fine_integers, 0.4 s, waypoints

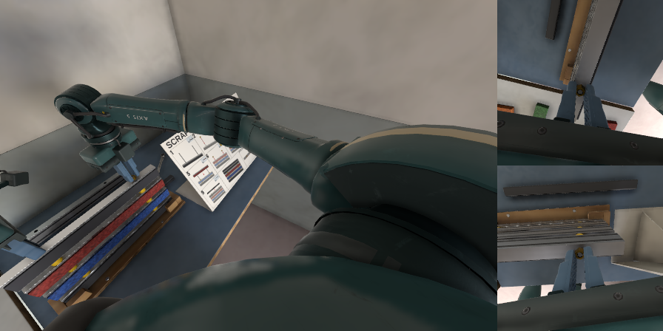R 558 -29 229, 1 0 -100, 48 -88 0, 12. L 483 188 223, 0 -2 -100, -92 -39 0, 13. Base. Camera 90 -53 606, 53 -46 -71, -66 -75 0
55846,-2919,22902,-30431,-7796,-105,1239,48267,18818,22268,26065,-17305,217,1260,0,0,0

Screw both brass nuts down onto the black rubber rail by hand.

55936,-2917,22953,-30725,6302,-135,990,48275,18832,22376,15795,-27092,274,1068,-1,-21,-2
